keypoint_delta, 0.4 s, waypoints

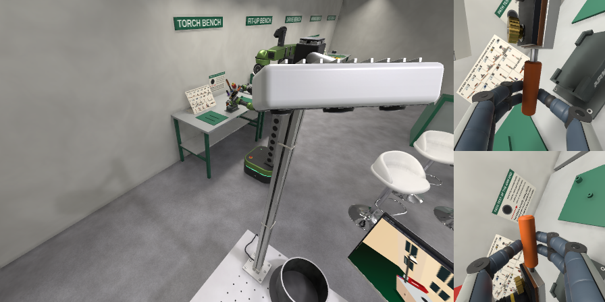R 173 808 2490, -53 35 78, 63 77 8, 17, tips 0 -17 143, 12 17 146, -12 17 146. L 25 950 2328, -57 30 77, 60 79 14, 16, tips 0 18 144, 12 -15 146, -12 -15 146. Base. Camera 1866, 1 59 81, 100 -1 0

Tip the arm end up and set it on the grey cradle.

R487439465523497515510468518t500525488i500475488m500472486 L514487499506470514519500513t500470484i500522489m500522489 B500500500
